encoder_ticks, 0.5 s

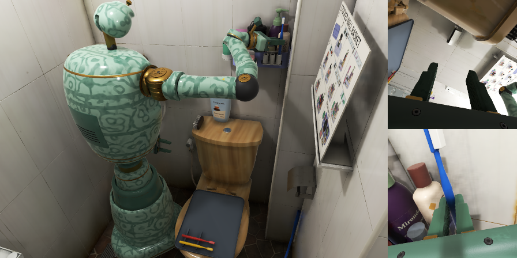R joints 107 80 -83 120 53 -106 -69, 526 -526 814, 70 -69 -16, -70 -71 -1, 11. L joints 6 6 -36 45 151 -77 160, 263 -31 215, 16 -99 1, 26 5 96, 45. Torso joints 324. Base. Camera -608 -885 1228, 64 49 -60, 56 -83 -7
3260,2955,1103,3408,2654,838,1263,11,2121,2118,1637,2564,3770,1176,3872,45,324,0,0,2048

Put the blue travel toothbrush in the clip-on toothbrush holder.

3254,2958,1100,3412,2648,840,1270,0,2121,2118,1637,2564,3770,1175,3871,45,324,0,0,2048
